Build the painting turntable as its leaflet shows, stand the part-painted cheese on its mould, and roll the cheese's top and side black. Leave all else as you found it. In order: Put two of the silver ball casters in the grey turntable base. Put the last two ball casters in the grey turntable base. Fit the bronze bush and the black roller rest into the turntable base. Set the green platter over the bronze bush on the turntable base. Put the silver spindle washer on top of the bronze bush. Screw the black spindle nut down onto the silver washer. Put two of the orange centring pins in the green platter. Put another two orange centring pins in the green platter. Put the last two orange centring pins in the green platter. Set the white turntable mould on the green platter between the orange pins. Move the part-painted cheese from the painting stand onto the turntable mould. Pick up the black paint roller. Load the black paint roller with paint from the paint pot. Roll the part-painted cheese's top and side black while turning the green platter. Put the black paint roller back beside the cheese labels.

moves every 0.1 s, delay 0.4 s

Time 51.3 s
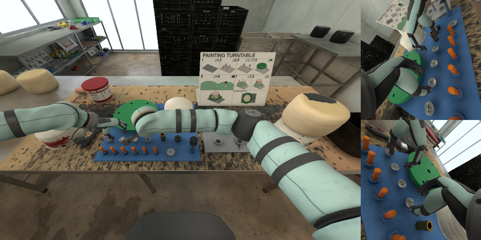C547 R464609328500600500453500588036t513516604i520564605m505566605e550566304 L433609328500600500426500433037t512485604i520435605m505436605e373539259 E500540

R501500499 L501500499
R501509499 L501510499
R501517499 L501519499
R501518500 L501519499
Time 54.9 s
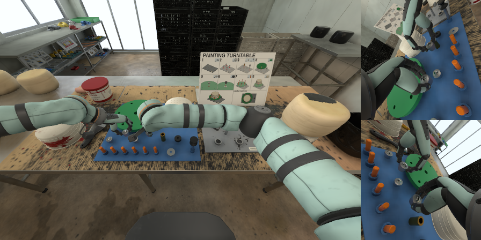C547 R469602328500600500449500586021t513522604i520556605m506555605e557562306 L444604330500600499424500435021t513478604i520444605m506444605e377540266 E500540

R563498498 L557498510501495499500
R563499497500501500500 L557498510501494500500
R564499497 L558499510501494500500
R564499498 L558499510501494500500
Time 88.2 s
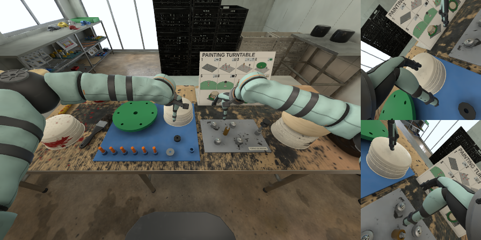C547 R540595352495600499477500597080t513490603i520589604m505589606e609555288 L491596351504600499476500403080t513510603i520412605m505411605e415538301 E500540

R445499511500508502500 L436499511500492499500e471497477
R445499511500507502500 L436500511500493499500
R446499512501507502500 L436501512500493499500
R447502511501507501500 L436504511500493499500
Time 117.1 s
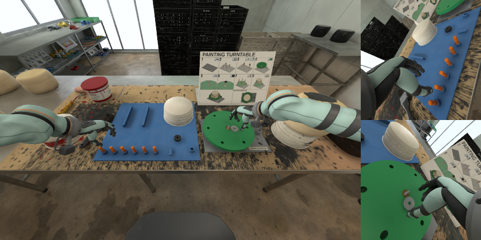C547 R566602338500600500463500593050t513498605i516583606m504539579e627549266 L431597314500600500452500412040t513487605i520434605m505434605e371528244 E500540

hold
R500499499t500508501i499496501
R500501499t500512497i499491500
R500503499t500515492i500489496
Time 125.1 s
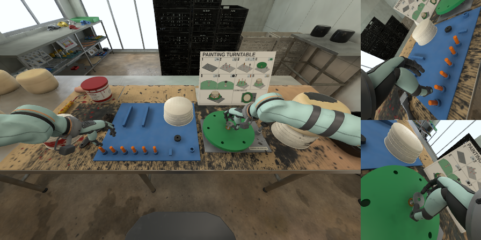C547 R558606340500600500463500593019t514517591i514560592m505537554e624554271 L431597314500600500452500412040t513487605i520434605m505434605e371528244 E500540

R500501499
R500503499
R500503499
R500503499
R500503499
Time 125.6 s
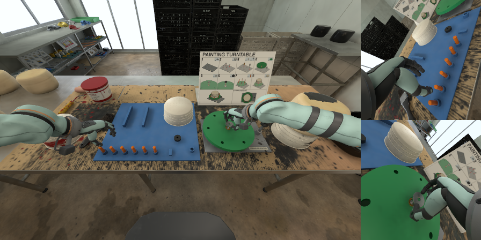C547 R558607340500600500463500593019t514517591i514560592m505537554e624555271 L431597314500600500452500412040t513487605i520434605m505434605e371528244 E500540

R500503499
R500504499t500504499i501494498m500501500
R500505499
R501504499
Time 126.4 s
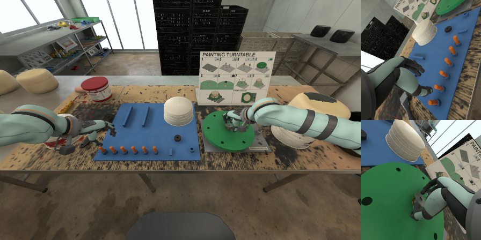C547 R558610340500600500463500593015t514519590i515556591m505537554e624557271 L431597314500600500452500412040t513487605i520434605m505434605e371528244 E500540

Rt500504501i500497501
Rt500504500i500495500
Rt500504500i500495500
Rt500503500i500500499
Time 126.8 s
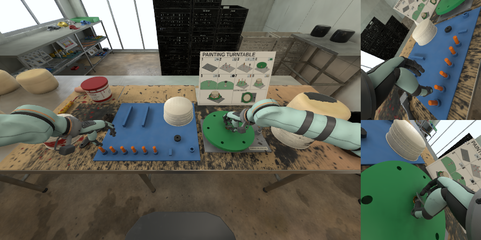C547 R558611340500600500463500593010t514522590i515552590m505537556e624557271 L431597314500600500452500412040t513487605i520434605m505434605e371528244 E500540

Rt500503500i500501499
Rt501500499i501497498
Rt501501498i501494498m500500497
hold
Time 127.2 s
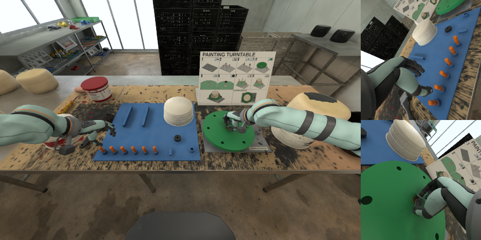C547 R558611340500600501463500593003t514527591i515549593m505537562e624557271 L431597314500600500452500412040t513487605i520434605m505434605e371528244 E500540

Rt500502499
Rm500500497
hold
Rm500500497
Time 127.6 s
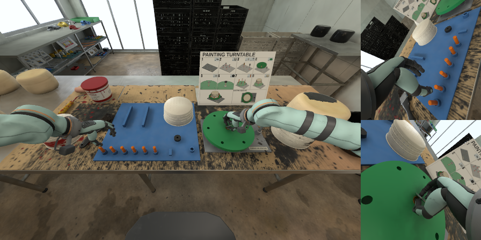C547 R558611340500600501463499593003t515527590i515549592m505537562e624557271 L431597314500600500452500412040t513487605i520434605m505434605e371528244 E500540

Rm500500497
hold
Ri501496499
Rm500501499
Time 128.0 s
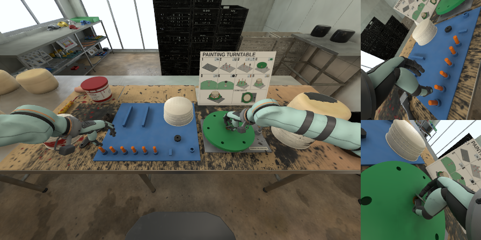C547 R558611340500600501463499593003t515527590i515548591m505537558e624557271 L431597314500600500452500412040t513487605i520434605m505434605e371528244 E500540

hold
hold
hold
hold
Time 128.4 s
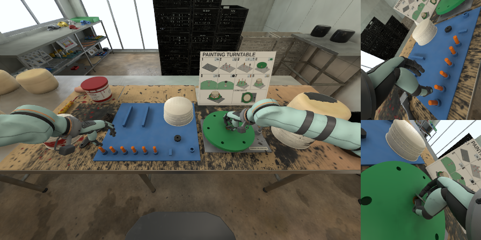C547 R558611340500600501463499593003t515527590i515548591m505537555e624557271 L431597314500600500452500412040t513487605i520434605m505434605e371528244 E500540

hold
hold
hold
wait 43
R500498499
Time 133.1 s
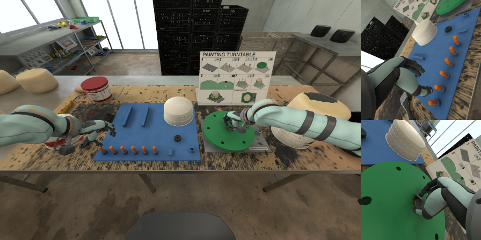C547 R558611340500600500463500593003t515527590i516548592m505538554e624557271 L431597314500600500452500412040t513487605i520434605m505434605e371528244 E500540

hold
Rt501504498i500496499
hold
Rt500503499i500497499
R501500498t500501500i500499500
Rt500499500i501501500
Rt500498500
Rt500497500i500502500
Rt500497500i500503500
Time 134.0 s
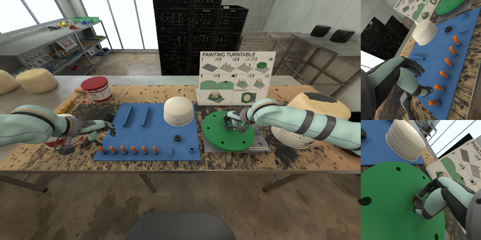C547 R558611340500600501463500593003t515527590i515548592m505538554e624557271 L431597314500600500452500412040t513487605i520434605m505434605e371528244 E500540

Rt499494501i499508500m500500501
Rt499490500i498514499m500499504
Rt497488501i497516499m500499506
Rt498489500i498512499m500499506
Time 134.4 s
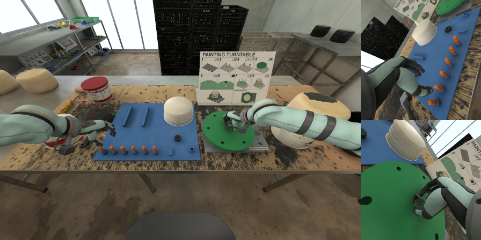C547 R558611340500600501463500593005t515526590i516549592m505538554e624557271 L431597314500600500452500412040t513487605i520434605m505434605e371528244 E500540

Rt499494500
Rm500500502
Rm500500501
R500498499m500500501
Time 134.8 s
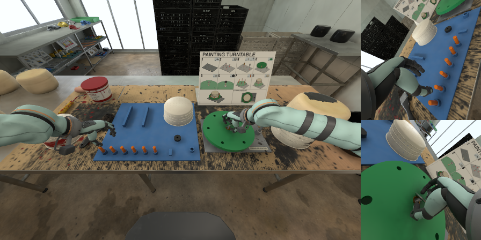C547 R558611340500600500463500593020t514516591i514562592m505537558e624557271 L431597314500600500452500412040t513487605i520434605m505434605e371528244 E500540

hold
R500498499
hold
R500497499
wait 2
R500498499
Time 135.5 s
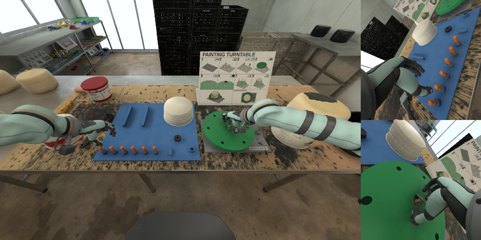C547 R558611340500600500463500593029t513510591i513568591m505536562e624557271 L431597314500600500452500412040t513487605i520434605m505434605e371528244 E500540

R500496499
R501495499
R501493499
R500490499
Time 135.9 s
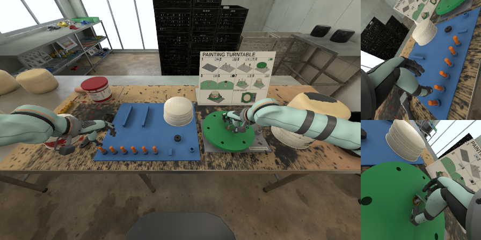C547 R558611340500600500463500593029t513510591i513568591m505536562e624557271 L431597314500600500452500412040t513487605i520434605m505434605e371528244 E500540

R499487498
R500485498
R500485499
R500487500
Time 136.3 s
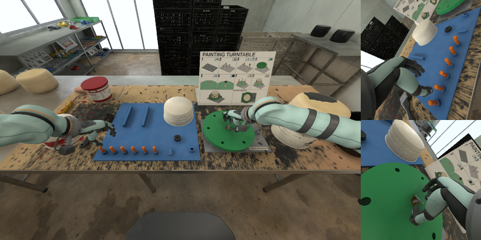C547 R558608340500600501463500593029t513510591i513568591m505536562e624555271 L431597314500600500452500412040t513487605i520434605m505434605e371528244 E500540

R500491499
R501495499
hold
R500498499
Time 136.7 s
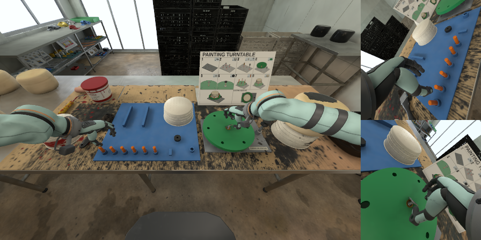C547 R558602340500600501463500593029t513510591i513568591m505536562e624552271 L431597314500600500452500412040t513487605i520434605m505434605e371528244 E500540

hold
hold
R501502495
R503505492
R504505491
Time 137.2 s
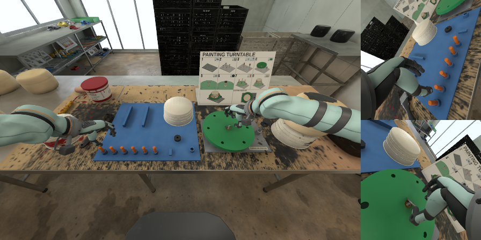C547 R558601340500600500463500593029t513510591i513568591m505536562e625552271 L431597314500600500452500412040t513487605i520434605m505434605e371528244 E500540

R504504492
R503505492
R502505491
R502504493
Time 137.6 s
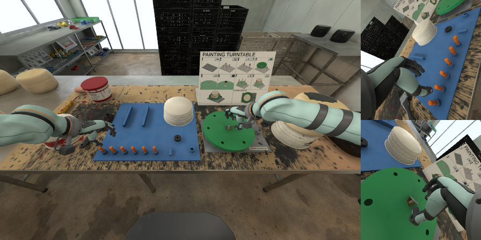C547 R559603338500600501463500593029t513510591i513568591m505536562e625552269 L431597314500600500452500412040t513487605i520434605m505434605e371528244 E500540

R502502495
R502501495
R502500495
R502500494
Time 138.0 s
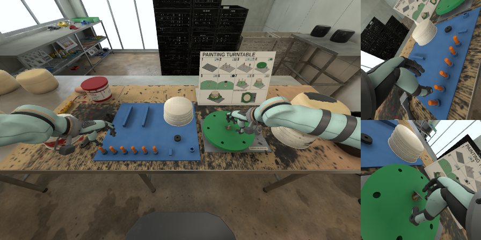C547 R560606334500600501463499593029t513510591i513568591m505536562e627552266 L431597314500600500452500412040t513487605i520434605m505434605e371528244 E500540

R501499494
R501499495
R501499495
R501500495
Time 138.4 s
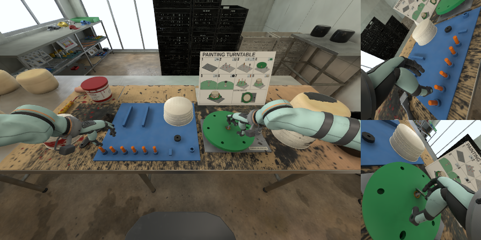C547 R561607333500600501463499593029t513510591i513568591m505536562e628552265 L431597314500600500452500412040t513487605i520434605m505434605e371528244 E500540

R502500496
R502500496
R501500496
R500501497
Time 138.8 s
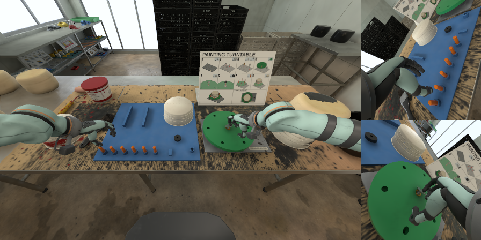C547 R561607331500600501463499593029t513510591i513568591m505536562e628552264 L431597314500600500452500412040t513487605i520434605m505434605e371528244 E500540

R500501497
R501501497
R501501498
hold
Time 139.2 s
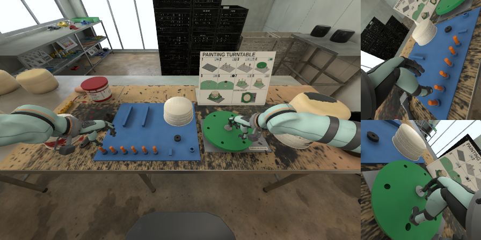C547 R562608330500600501463499593029t513510591i513568591m505536562e629551263 L431597314500600500452500412040t513487605i520434605m505434605e371528244 E500540

hold
hold
R493479499
R487463499
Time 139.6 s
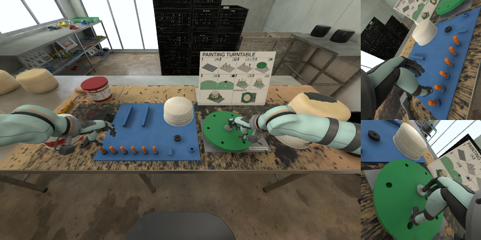C547 R562609329500600501463500593029t513510591i513568591m505536562e629552262 L431597314500600500452500412040t513487605i520434605m505434605e371528244 E500540

R490473498
R496490498
hold
hold
hold
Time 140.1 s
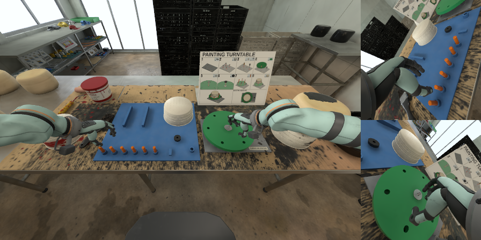C547 R559601329500600501463499593029t513510591i513568591m505536562e628549264 L431597314500600500452500412040t513487605i520434605m505434605e371528244 E500540

hold
Rt500499501i500501502m500500501
Rt501496506i500506508m499501510
Rt503490511i502513512m499511528
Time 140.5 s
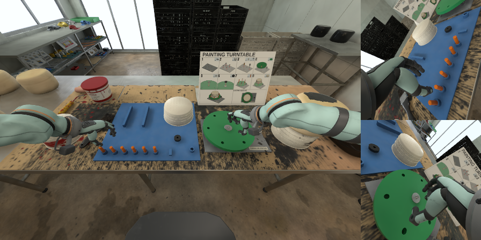C547 R558599329500600501463500593029t513510591i513568591m505536562e628548264 L431597314500600500452500412040t513487605i520434605m505434605e371528244 E500540

Rt499484512i504518510m499537540
Rt499484507i506513506m501549533
Rt499490502i505504502m501538516
Rt500495499i503501500m501522501
Ri502501500m501511499
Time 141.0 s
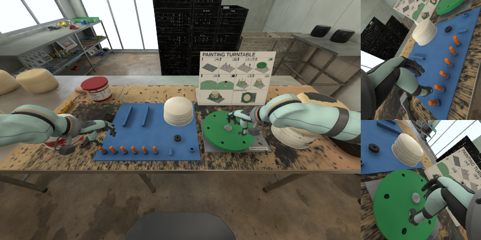C547 R558599329500600500463500593050t515501602i514582603m504545590e628548264 L431597314500600500452500412040t513487605i520434605m505434605e371528244 E500540

hold
Rt499503501i501498501m500498500
R486499500500499500500t499511501i500489501m500490500
R467499500500498500500t500516501i500489501m500488500
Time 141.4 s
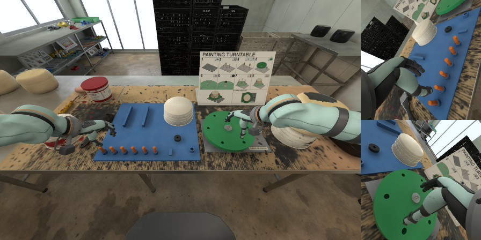C547 R558599329500600500463500593080t513491603i519588604m505586605e628548264 L431597314500600500452500412040t513487605i520434605m505434605e371528244 E500540

R451500501500498500500i500489500m500488500
R441502501500497500500t500510500i500490500m500489500
R438505500500497500500t500503500i500497500m500497500
R438506500500497500500t500502500m500499500
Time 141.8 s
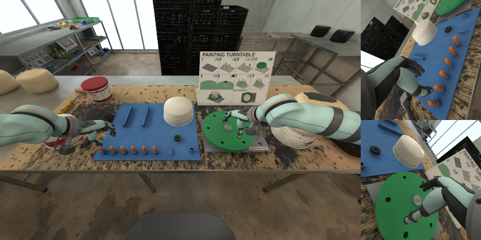C547 R551599329500600500461500592068t513499605i520580606m505580605e625550270 L431597314500600500452500412040t513487605i520434605m505434605e371528244 E500540

R439507500501497500500t500501500i500497500m500498500
R440508500501497501500t500504500i500498500
R448509499500497501500t500507500i500496500m500496500
R458510499500497501500t500501500m500499500
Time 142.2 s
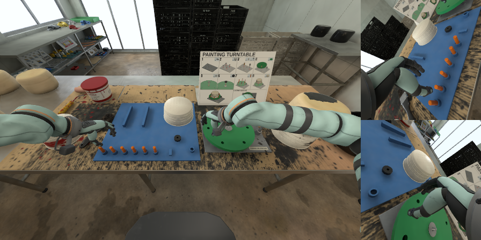C547 R525601330501600500458501591053t513507605i520573606m505573605e607558289 L431597314500600500452500412040t513487605i520434605m505434605e371528244 E500540

R473512500
R488514499t500497500
R497510499
hold
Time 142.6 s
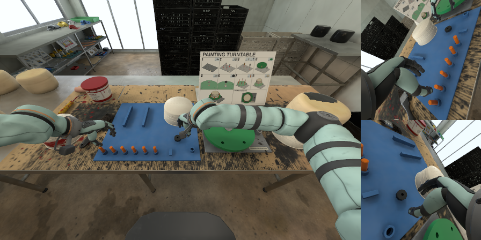C547 R502606330501600499454501589045t513512605i520570606m505569605e587564300 L431597314500600500452500412040t513487605i520434605m505434605e371528244 E500540

R501500499
hold
hold
hold
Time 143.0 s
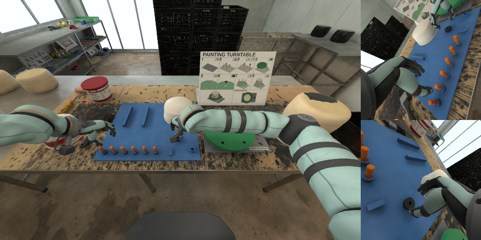C547 R498610330500600500453500588047t513510605i520570606m505570605e584567300 L431597314500600500452500412040t513487605i520434605m505434605e371528244 E500540

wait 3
R502499499
hold
R502498499
hold
hold
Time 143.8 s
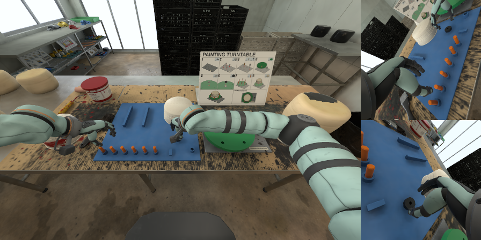C547 R498611330500600500453500588047t513509605i520570606m505570605e584567300 L431597314500600500452500412040t513487605i520434605m505434605e371528244 E500540

R501509499
R501520499
R501519499
R501513499
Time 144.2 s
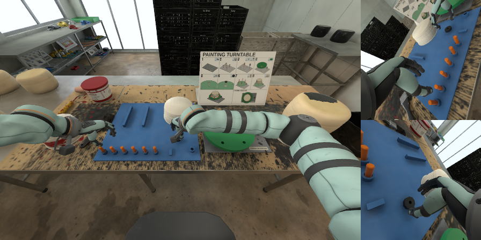C547 R499611330500600500453500588047t513509605i520570606m505570605e584567300 L431597314500600500452500412040t513487605i520434605m505434605e371528244 E500540

R501506499
hold
R501499498
hold
